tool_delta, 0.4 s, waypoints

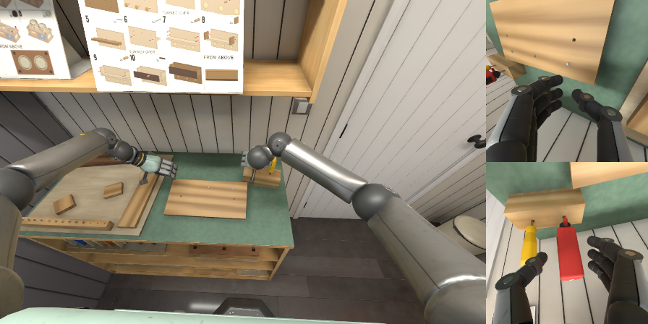R 58 584 543, 2 77 64, -99 -8 14, 64, tips 0 -41 145, 23 40 146, 0 41 146, -23 42 146. L -336 648 523, 52 83 20, -85 49 17, 13, tips 0 17 145, 23 -15 146, 0 -14 146, -23 -14 146. Base. Head 2 47. Camera 1641, 0 73 68, 100 0 0

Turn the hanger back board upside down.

R508505502495505500508t500494500i500505500m500504500r500503500 L503508515500500500509t500505500i500495500m500494500r500494500 B500501500 E499500
